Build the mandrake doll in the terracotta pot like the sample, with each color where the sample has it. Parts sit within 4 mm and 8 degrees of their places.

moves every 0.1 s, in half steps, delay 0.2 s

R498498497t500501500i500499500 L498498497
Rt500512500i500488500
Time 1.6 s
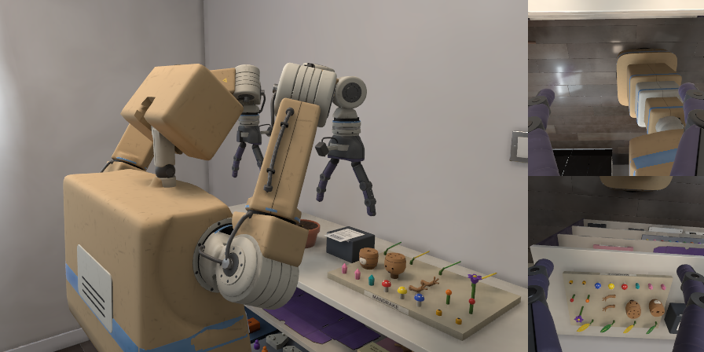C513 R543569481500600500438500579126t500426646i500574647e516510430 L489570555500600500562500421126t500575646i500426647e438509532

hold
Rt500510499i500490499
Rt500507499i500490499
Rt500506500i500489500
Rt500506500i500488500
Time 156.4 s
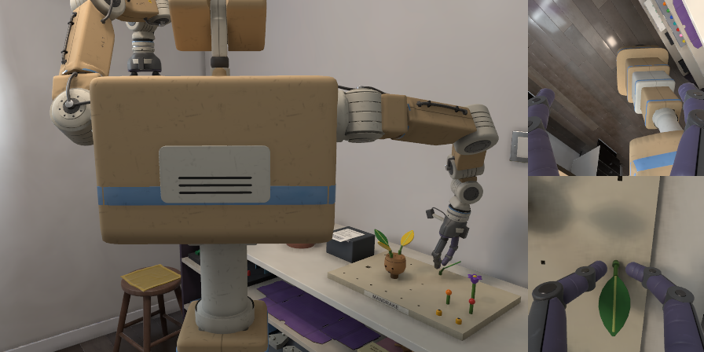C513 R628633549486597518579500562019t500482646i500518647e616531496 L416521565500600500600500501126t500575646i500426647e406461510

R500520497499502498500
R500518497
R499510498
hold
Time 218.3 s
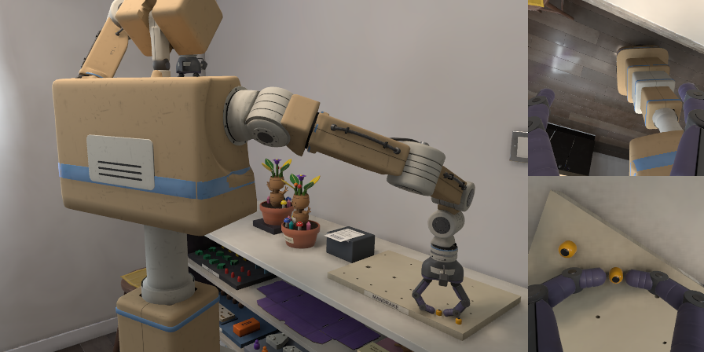C513 R605643493500600500408500538016t500483630i500516631e573546459 L439521613500600500586500450126t500575646i500426647e402461571

Rt500501498i500496498
Rt500507495i500487492
Rt500512491i500480486
Rt500514491i500478485
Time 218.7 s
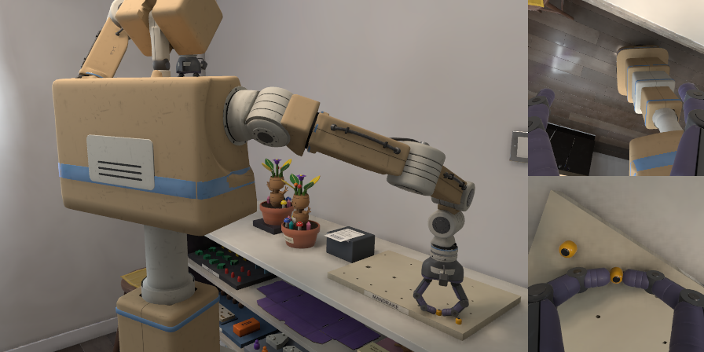C513 R605643493500600500408500538010t500487630i500513631e573546459 L439521613500600500586500450126t500575646i500426647e402461571

Rt500515491i500478485
hold
R497494500
R497492500
R497488500
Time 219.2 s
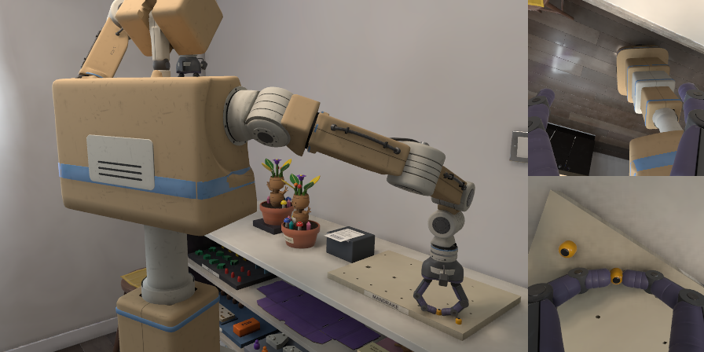C513 R605643493500600500408500538008t500488629i500512630e573546459 L439521613500600500586500450126t500575646i500426647e402461571

hold
R496492498
hold
hold
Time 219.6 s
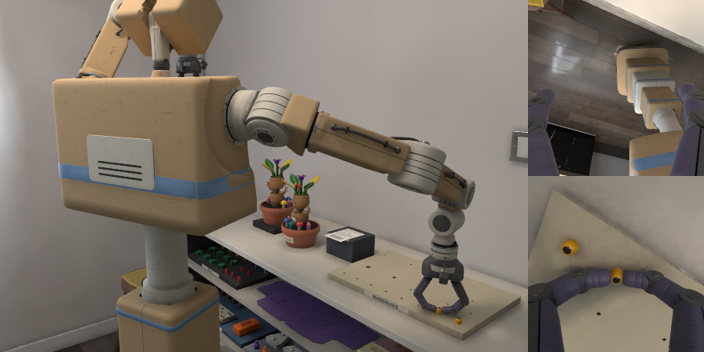C513 R605642493500600500408500538008t500488629i500512630e573545459 L439521613500600500586500450126t500575646i500426647e402461571

hold
R496490501
R496482501
R497478500
R497474500
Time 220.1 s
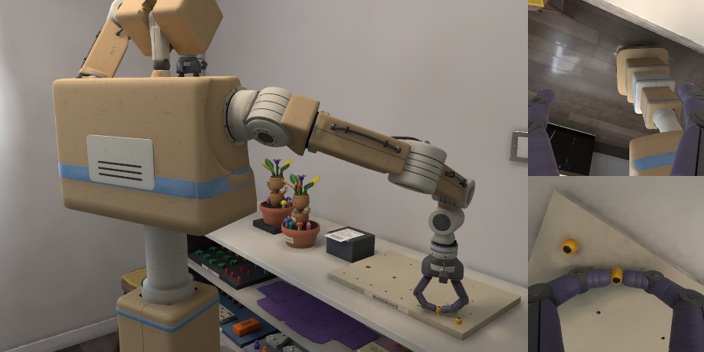C513 R605640493500600500408500538008t500488629i500512630e573545458 L439521613500600500586500450126t500575646i500426647e402461571

R496458498
R496440498
R496424498
R496416498e510454490
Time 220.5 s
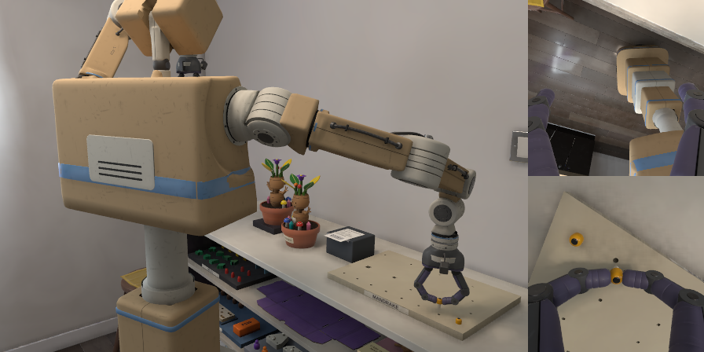C513 R605634493500600500408500538008t500488629i500512630e574542456 L439521613500600500586500450126t500575646i500426647e402461571

R497418500e508454494
R497428500e506462498
R496452498
R497470500
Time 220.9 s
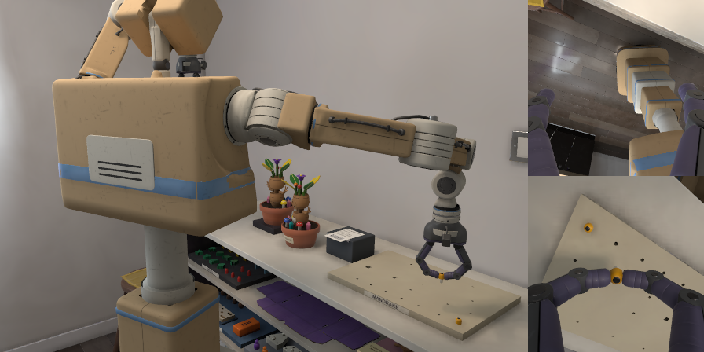C513 R605618493501600500408501538008t500488629i500512630e575533452 L439521613500600500586500450126t500575646i500426647e402461571

R497484500
hold
hold
hold
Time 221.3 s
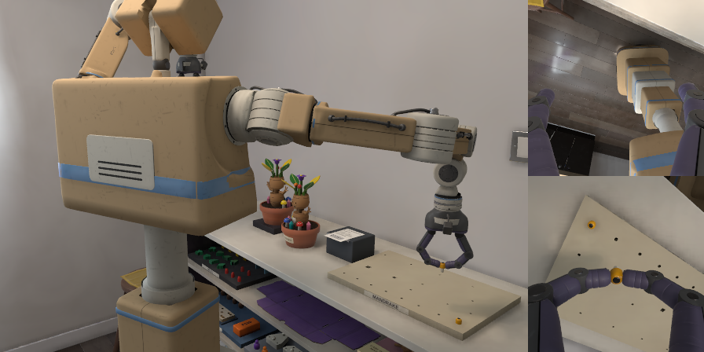C513 R605613493500600500408500538008t500488629i500512630e575530452 L439521613500600500586500450126t500575646i500426647e402461571

B499503502
B497511508
B494522517
B490533527
B487543535
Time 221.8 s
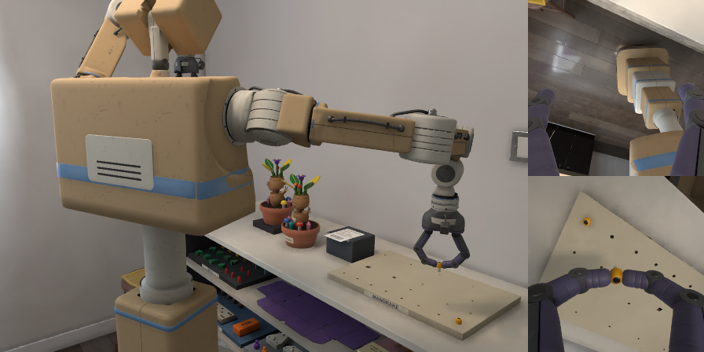C513 R601614498500600500407500536008t500488629i500512630e572530456 L433521614499600500588501452126t500575646i500426647e395461572

B484551541
Rt500514491i500477484 B482557545
B481560548
B480562550
